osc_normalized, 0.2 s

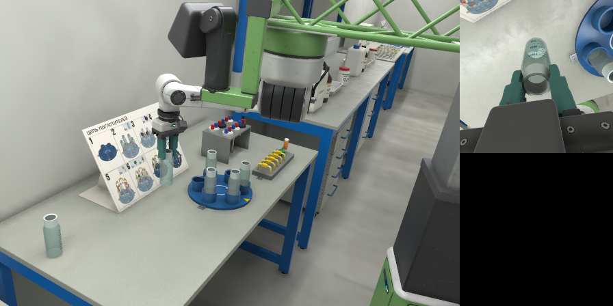R 696 -235 1011, 0 0 -100, -50 -87 0, 33. Base. Camera 274 870 1583, 17 -89 -42, -97 -23 10

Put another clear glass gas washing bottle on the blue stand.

[-0.133, -0.266, -0.022, 0.000, 0.000, 0.000, 0.42, 0.000, 0.000, 0.000]
